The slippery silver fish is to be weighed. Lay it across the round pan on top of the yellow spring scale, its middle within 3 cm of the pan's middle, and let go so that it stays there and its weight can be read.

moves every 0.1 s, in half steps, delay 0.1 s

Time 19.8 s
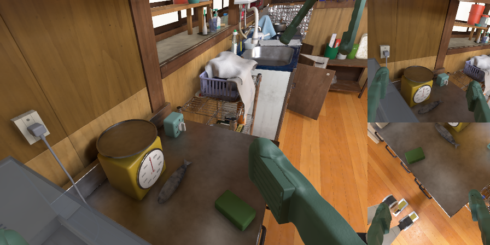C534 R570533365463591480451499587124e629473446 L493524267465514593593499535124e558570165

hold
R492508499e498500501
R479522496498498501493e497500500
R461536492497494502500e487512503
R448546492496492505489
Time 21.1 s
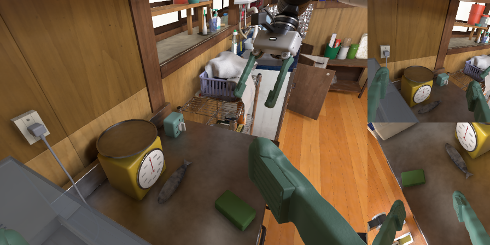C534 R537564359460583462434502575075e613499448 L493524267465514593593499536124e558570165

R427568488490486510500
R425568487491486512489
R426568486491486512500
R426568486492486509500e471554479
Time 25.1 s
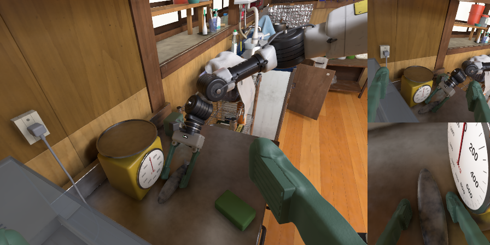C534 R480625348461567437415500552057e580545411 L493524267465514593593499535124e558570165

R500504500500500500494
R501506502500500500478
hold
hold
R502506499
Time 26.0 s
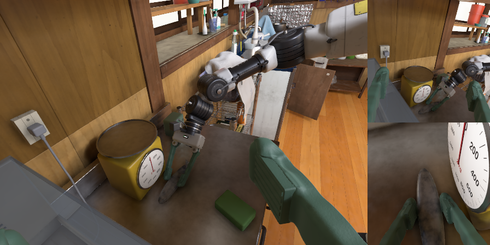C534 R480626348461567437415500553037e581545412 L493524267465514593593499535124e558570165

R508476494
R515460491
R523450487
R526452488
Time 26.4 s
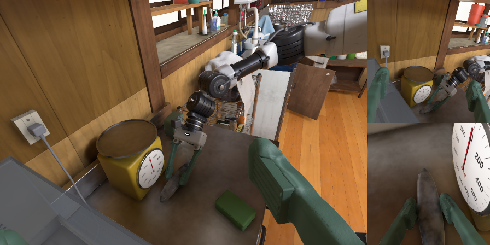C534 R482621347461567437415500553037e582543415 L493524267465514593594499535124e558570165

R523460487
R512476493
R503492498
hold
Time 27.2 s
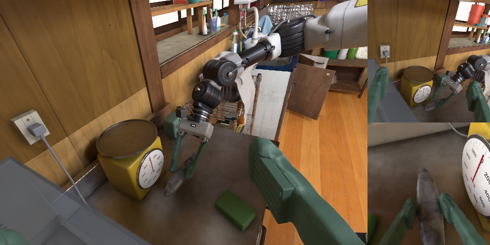C534 R487611344461567437415500553037e585539421 L493524267465514593593499535124e558570165

R500428500
R496414501
R491406502
R484406505500504497500
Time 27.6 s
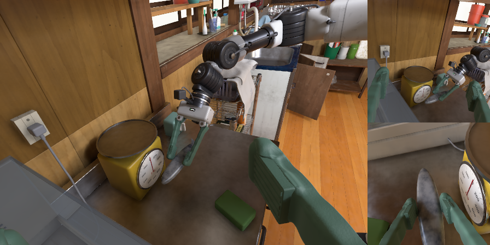C534 R486596344460567437415499553037e585530424 L493524267465514593593499535124e558570165

R473408508500512497500
R459416512500522500500
R445426517500530500500
R434444523502534499500
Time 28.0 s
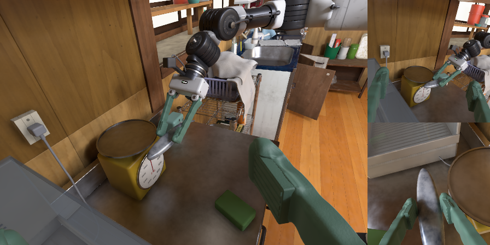C534 R481576346455567441420500560037e584519424 L493524267465514593593499535124e558570165

R424462526502536499500
R417488526501534502500
R415508527501534502500
R427532526503530500500
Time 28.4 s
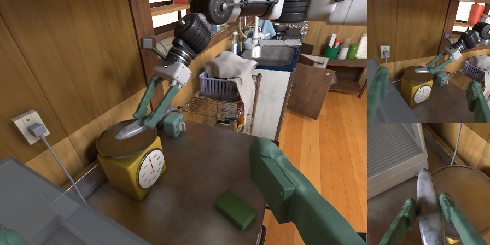C534 R464567351443568454438501578037e578514415 L493524267465514593593499536124e558570165

R440546521503522500500
R460550513501512502500
R479544509
R494534505
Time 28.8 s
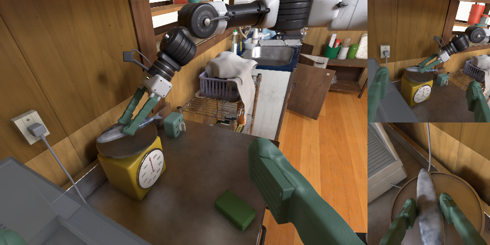C534 R451575356437568464451500587037e572517404 L493524267465514593593499536124e557570165

R498520501
R500510500
hold
hold
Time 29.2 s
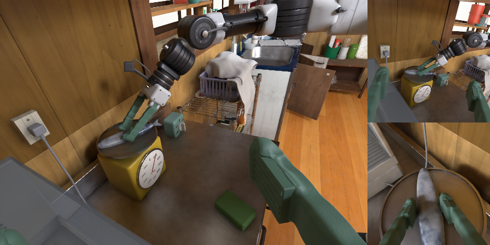C534 R450580356436568465452500588037e572520404 L493524267465514593593499535124e558570165

R500502500500500500525
R500502500
hold
hold
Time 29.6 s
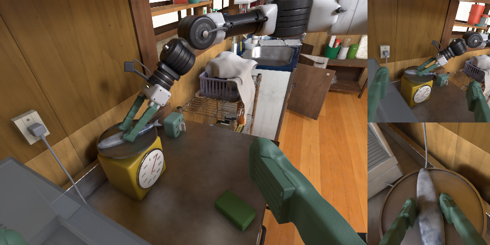C534 R450580356436568465452500588040e572520404 L493524267465514593593499535124e558570165

hold
hold
R502494503
R509478505
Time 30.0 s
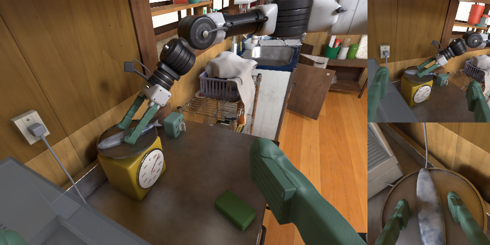C534 R450580356436568465452500588062e572520404 L493524267465514593593499535124e558570165

R522460509497500502500
R540450512496500505500
R561450516496500505514e548500582
R577456522495500506500e555516589
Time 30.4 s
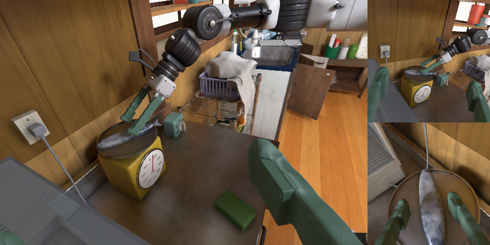C534 R455573358434567464452500588062e576518412 L493524266465514593594499535124e558570165

R584466524495498506524e565524588
R583476522496498505500e564518577
R572486518498498504508e558512562
R557492512497498502500e544508544
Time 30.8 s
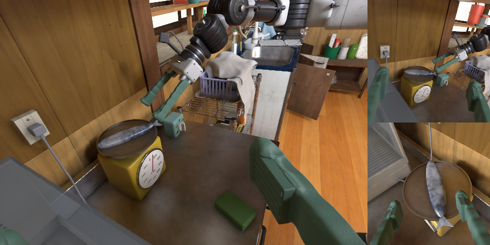C534 R473565363431562463452499588086e590521431 L493524267465514593594499535124e558570165

R536496508
R514500502
hold
R499500498500500500500
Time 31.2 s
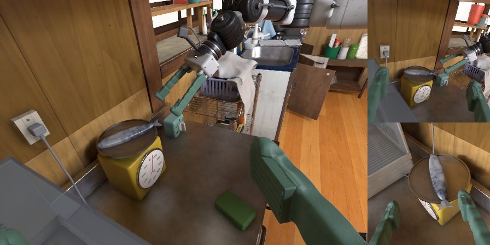C534 R481564365430561462452500588093e596522437 L493524267465514593594499535124e558570165

hold
hold
hold
hold
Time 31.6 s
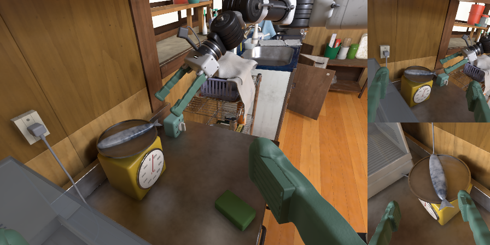C534 R481564365430561462452500588093e596522437 L493524267465514593593499535124e558570165

hold
hold
hold
hold
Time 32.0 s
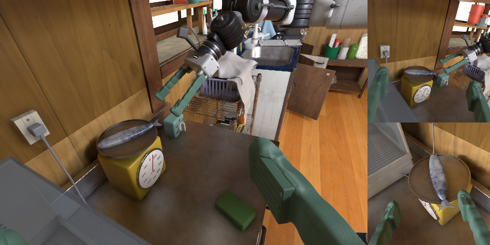C534 R481564365430561462452500588093e596522437 L493524267465514593593499535124e558570165

hold
hold
hold
hold
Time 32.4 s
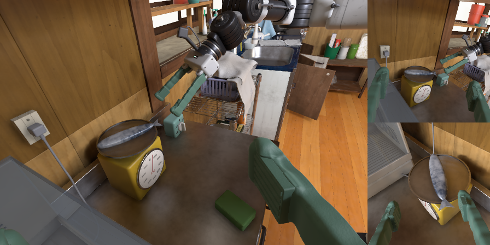C534 R481564365430561462452500588093e596522437 L493524267465514593593499535124e558570165

done
